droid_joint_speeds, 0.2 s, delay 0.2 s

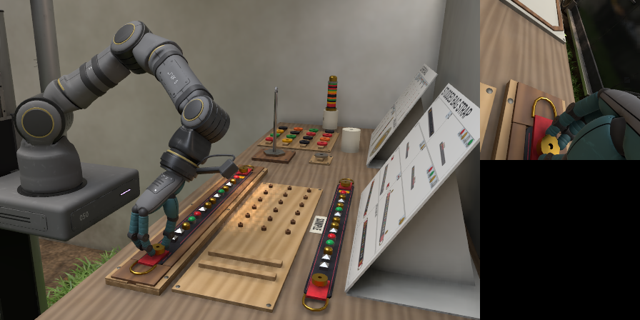R joints -28 50 -59 91 6 65 98, 451 -201 815, 1 0 -100, -53 -85 0, 15, tips 12 25 104, 20 54 106, 5 51 105. Torso joints 433. Base. Camera 778 -742 1140, -32 91 -28, 94 33 1

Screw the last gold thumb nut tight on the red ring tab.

[0.76, 0.40, 0.11, -1.01, 0.70, 1.15, 1.34, 0.99, 0.000, 0.000, 0.000, 0.000, 0.000, 0.000, 0.000, 0.000, 0.000, 0.000, 0.000, 0.000, 0.00]
